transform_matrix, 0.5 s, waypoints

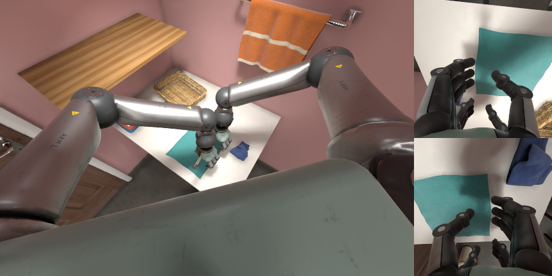R 445 -158 108, 1 1 -100, -75 -66 -1, 31, tips 0 -25 145, 23 23 147, 0 24 147, -23 23 147. L 369 -72 112, 2 0 -100, 75 66 1, 31, tips 0 25 145, 23 -23 147, 0 -24 147, -23 -23 147. Base. Camera 119 -17 798, 47 -11 -88, -24 -97 0
right matrix: 0.661 -0.751 0.007 0.445 -0.751 -0.660 0.010 -0.158 -0.003 -0.012 -1.000 0.108; gripper: 0.031; thumb: 0.000 -0.025 0.145; index: 0.023 0.023 0.147; middle: 0.000 0.024 0.147; ring: -0.023 0.023 0.147
left matrix: -0.661 0.750 0.017 0.369 0.750 0.661 0.001 -0.072 -0.010 0.014 -1.000 0.112; gripper: 0.031; thumb: 0.000 0.025 0.145; index: 0.023 -0.023 0.147; middle: 0.000 -0.024 0.147; ring: -0.023 -0.023 0.147
base: 0.000 0.000 0.000

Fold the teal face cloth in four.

right matrix: 0.682 -0.731 0.007 0.465 -0.731 -0.682 0.018 -0.178 -0.008 -0.017 -1.000 0.035; index: 0.023 0.024 0.146; middle: 0.000 0.024 0.146; ring: -0.023 0.024 0.146
left matrix: -0.687 0.726 0.022 0.337 0.726 0.687 0.005 -0.042 -0.012 0.020 -1.000 0.036; index: 0.023 -0.024 0.146
